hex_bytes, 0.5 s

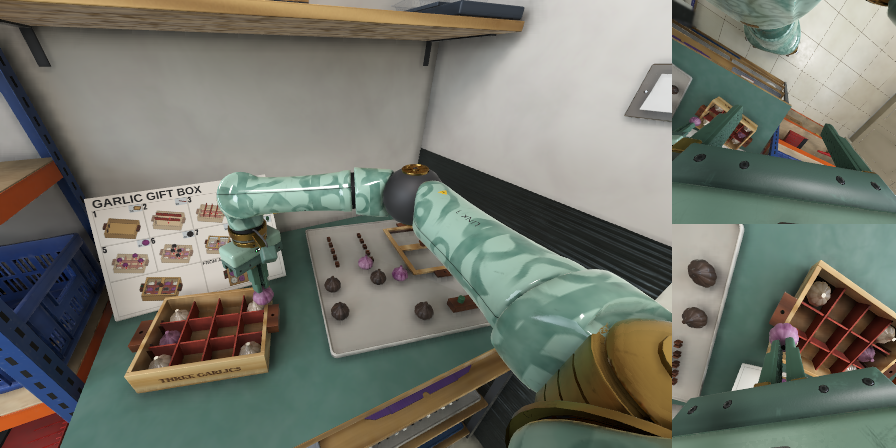R -163 405 404, 1 100 -1, -62 0 -78, 7. L -260 117 -22, 0 100 0, -76 0 -65, 110. Base. Head -40 32. Camera 534, 0 53 85, 100 0 0

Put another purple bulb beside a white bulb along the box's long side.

45D9E786F7F480C77BFFF800800800800800800000800800800800800
